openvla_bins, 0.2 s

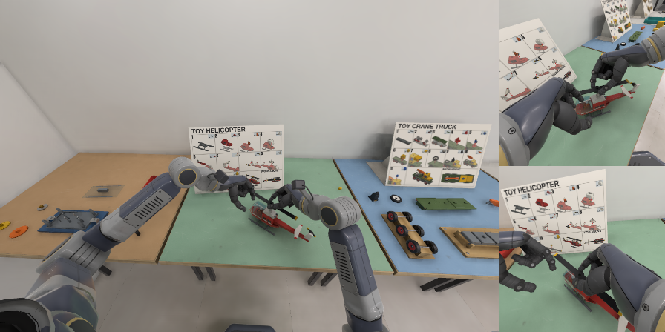R 78 128 581, -68 48 55, 21 -60 77, 8, tips 17 30 125, 16 62 125, 7 44 67, -10 42 60, -22 41 54. L -4 123 561, 44 83 35, -56 56 -62, 23, tips 16 -20 124, 15 -74 125, 7 -43 74, -10 -40 66, -21 -39 59. Base. Camera 601, 0 -77 -64

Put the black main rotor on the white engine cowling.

129 128 128 128 128 128 0 128 128 128 128 128 128 128 128 128 128 128 128 128 128 128 128 128 128 128 128 128 62 128 128 128 128 128 128 128 128 128 128 128 128 128 128 128 128 128 128
